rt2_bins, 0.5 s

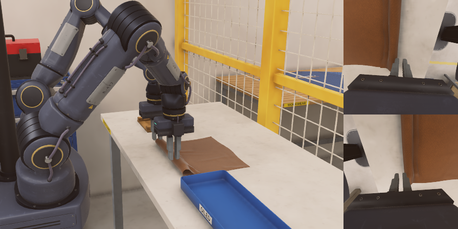R 431 -76 52, 0 0 -100, 100 -1 0, 9. L 434 97 52, 0 0 -100, -100 1 0, 9. Base. Camera 49 -1123 531, 32 90 -30, 94 -34 0

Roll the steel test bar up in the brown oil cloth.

0 130 127 104 128 128 128 232 130 128 104 128 128 128 232 128 128 128
